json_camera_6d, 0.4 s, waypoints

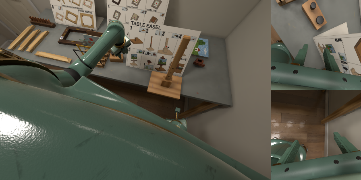R 259 197 698, 31 3 95, 94 -13 -31, 92. L -78 -228 681, 4 15 99, 75 -65 7, 42. Base. Head 30 66. Camera 1482, 0 -40 -91
{"right": {"position": [0.259, 0.197, 0.698], "rotation": [-0.110, -0.992, 0.069, 0.943, -0.126, -0.308], "gripper": 0.092}, "left": {"position": [-0.078, -0.228, 0.681], "rotation": [-0.655, -0.742, 0.143, 0.755, -0.652, 0.071], "gripper": 0.042}, "base": [0.000, 0.000, 0.000], "head": [0.519, 1.155]}

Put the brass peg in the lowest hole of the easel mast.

{"right": {"position": [0.259, 0.197, 0.698], "rotation": [-0.109, -0.992, 0.069, 0.943, -0.126, -0.308], "gripper": 0.092}, "left": {"position": [-0.146, -0.278, 0.717], "rotation": [-0.801, -0.561, 0.209, 0.599, -0.753, 0.272], "gripper": 0.044}, "base": [0.000, 0.000, 0.000], "head": [0.519, 1.155]}
